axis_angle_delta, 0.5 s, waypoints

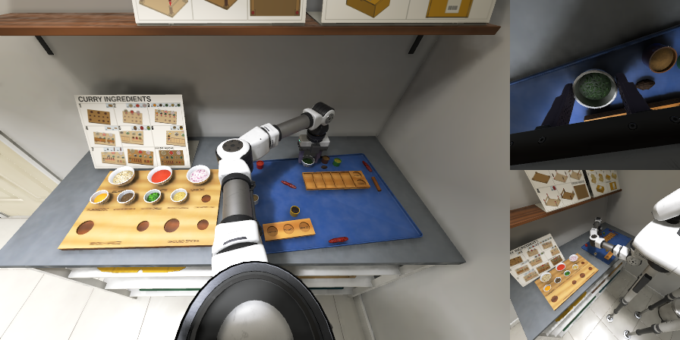R 819 -232 34, 0 0 -100, 1 -100 0, 58. Base. Head 0 48. Camera 249 0 599, 67 0 -74, 0 -100 0

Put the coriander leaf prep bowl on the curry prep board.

position: 0.0 0.0 2.0; rotation: 0.15 -0.24 0.96 0.7; gripper: 4.9
base: 0.0 0.0 0.0
head: -0.1 0.0
